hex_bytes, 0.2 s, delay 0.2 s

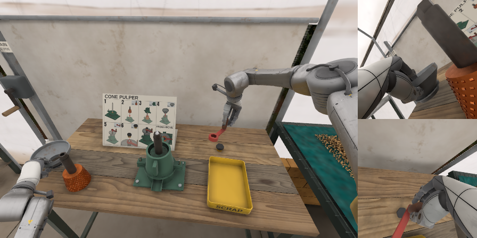R 240 495 658, -24 93 -27, 61 36 71, 19, tips 16 33 134, 25 68 136, 6 68 135, -11 63 132. L -589 605 466, -23 72 66, 21 70 -68, 0, tips 18 -45 133, 24 -57 135, 6 -56 135, -12 -60 131. Base. Head -9 36. Camera 1537, 0 58 81, 100 0 0

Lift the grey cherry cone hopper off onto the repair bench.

800800800800800800F5180080080080080080080080080080080080080D8358377EF7F7809FFF7D39618F382472787C80A79883B7FD7F680E800800800800800
